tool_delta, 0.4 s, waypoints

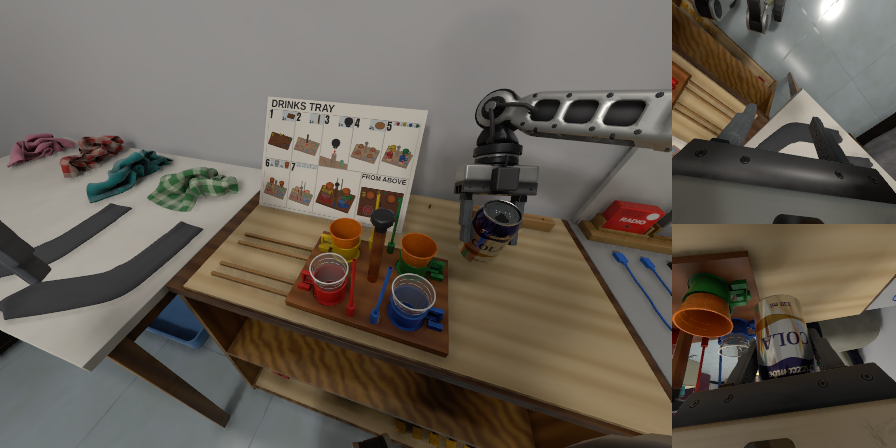R 265 293 301, -5 81 -59, 99 -4 -14, 64. L -360 202 148, 0 100 0, -98 0 -22, 75. Base. Head -13 41. Camera 445, 0 66 75, 100 0 0

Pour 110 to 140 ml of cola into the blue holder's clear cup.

R457467518536502553493 L500501500500500500500 B500500500
